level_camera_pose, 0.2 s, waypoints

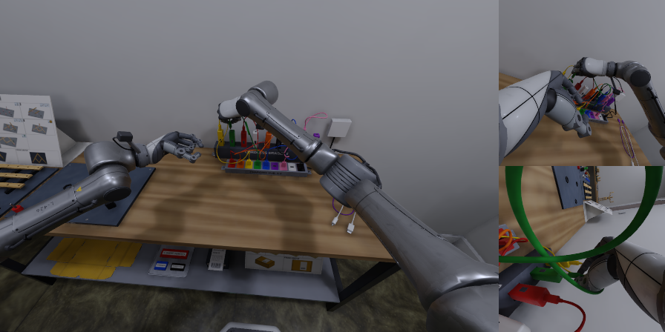R -81 372 683, -8 72 69, -100 -4 -8, 0, tips 17 39 135, 17 61 136, 7 49 68, -11 47 60. L -147 340 442, 94 34 1, 1 0 -100, 14, tips 16 -29 122, 18 -72 123, 7 -47 80, -11 -43 72. Base. Head 4 42. Camera 556, 0 68 74, 100 0 0
R480593421492572569400496492000t500500500i500500500m500500500r500500500 L463585361594534501501500400014t500500500i500500500m500500500r500500500 B500500500 E500500

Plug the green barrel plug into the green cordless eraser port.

R480593421492571569400496492001t501511497i502489497m500500501 Li500500501 B500501500 E496500
